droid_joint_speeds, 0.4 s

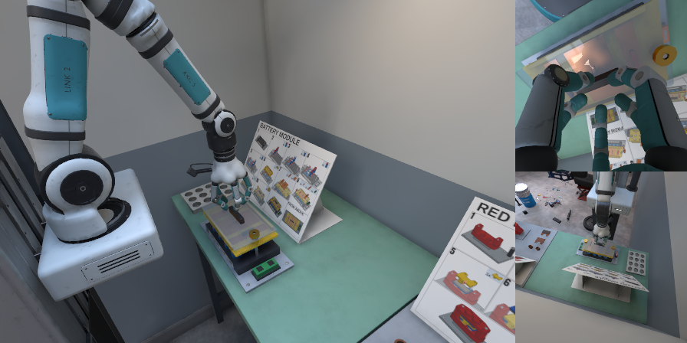R joints -12 11 139 1 29 -2, 394 74 163, 0 1 -100, 97 23 0, 40, tips 0 -28 146, 26 -9 146, 16 22 147, -16 23 147, -26 -9 146. Torso joints 801. Base. Camera 161 -600 656, 38 78 -49, 87 -48 -10

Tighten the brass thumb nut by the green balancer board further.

[0.22, 0.00, 0.03, -0.01, -0.02, -1.91, 0.75, 0.000, 0.000, 0.000, 0.000, 0.000, 0.000, 0.000, 0.000, 0.000, 0.000, 0.000, 0.000, 0.000, 0.000, 0.000, 0.000, 0.000, 0.000, 0.000]
